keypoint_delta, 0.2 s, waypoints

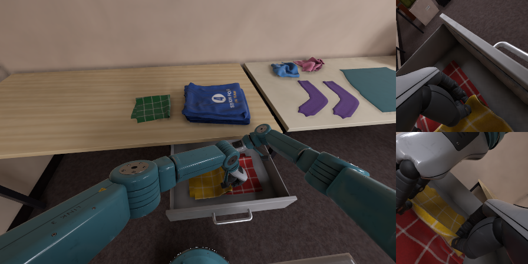R 122 628 371, -29 96 -3, -95 -30 -10, 0, tips 16 40 123, 17 56 125, 5 55 125. L 134 628 257, -29 96 -3, -95 -29 -10, 0, tips 16 -44 122, 21 -58 125, 4 -58 124. Base. Head -6 49. Camera 1330, 0 75 66, 100 0 0

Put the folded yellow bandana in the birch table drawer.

R497496499507502502507503502t501511496i502490496m500498499 L496496499507503502507502502t501494498i499508497m500503499
